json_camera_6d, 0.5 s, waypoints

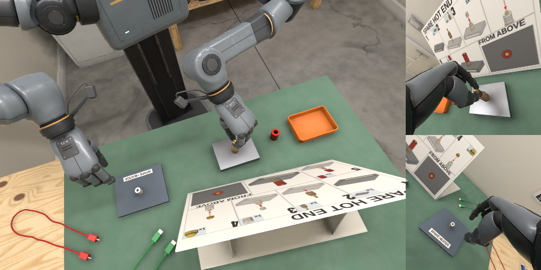R -237 90 556, 13 49 86, 42 76 -50, 20, tips 17 21 124, 26 71 125, 6 44 75, -13 40 67. L 90 13 621, 14 49 86, -68 -59 44, 0, tips 16 -35 123, 24 -57 125, 6 -45 63, -14 -43 57. Base. Camera 653, -11 -45 -88
{"right": {"position": [-0.237, 0.090, 0.556], "rotation": [0.896, -0.429, 0.113, 0.424, 0.756, -0.499], "gripper": 0.020, "thumb": [0.017, 0.021, 0.124], "index": [0.026, 0.071, 0.125], "middle": [0.006, 0.044, 0.075], "ring": [-0.013, 0.040, 0.067]}, "left": {"position": [0.090, 0.013, 0.621], "rotation": [-0.720, 0.647, -0.250, -0.680, -0.587, 0.439], "gripper": 0.000, "thumb": [0.016, -0.035, 0.123], "index": [0.024, -0.057, 0.125], "middle": [0.006, -0.045, 0.063], "ring": [-0.014, -0.043, 0.057]}, "base": [0.000, 0.000, 0.000]}

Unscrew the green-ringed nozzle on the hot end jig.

{"right": {"position": [-0.237, 0.090, 0.556], "rotation": [0.896, -0.431, 0.108, 0.424, 0.757, -0.497], "gripper": 0.020, "thumb": [0.017, 0.021, 0.124], "index": [0.026, 0.071, 0.125], "middle": [0.006, 0.044, 0.075], "ring": [-0.013, 0.040, 0.067]}, "left": {"position": [0.090, 0.013, 0.623], "rotation": [-0.555, 0.769, -0.318, -0.817, -0.431, 0.383], "gripper": 0.001, "thumb": [0.019, -0.047, 0.119], "index": [0.023, -0.041, 0.119], "middle": [0.006, -0.045, 0.063], "ring": [-0.013, -0.043, 0.057]}, "base": [0.000, 0.000, 0.000]}
